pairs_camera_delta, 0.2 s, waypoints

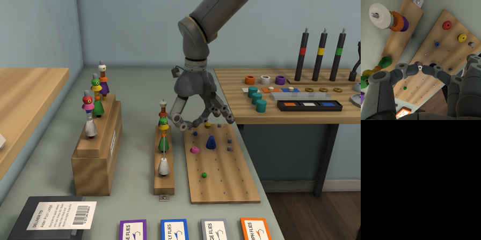R 35 19 1004, -3 89 46, 84 -23 49, 6, tips 0 -17 158, 30 113 167, 0 12 160, -30 117 164. Camera 538, 2 -89 -45

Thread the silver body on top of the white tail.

position x=-12 y=-23 z=-44 rotation rx=+0.0 ry=+0.1 rz=-0.2 grip=-6 thumb thumb_x=+0 thumb_y=+2 thumb_z=-1 index index_x=+0 index_y=-1 index_z=+0 middle middle_x=+0 middle_y=-3 middle_z=-1 ring ring_x=+0 ring_y=-4 ring_z=+3
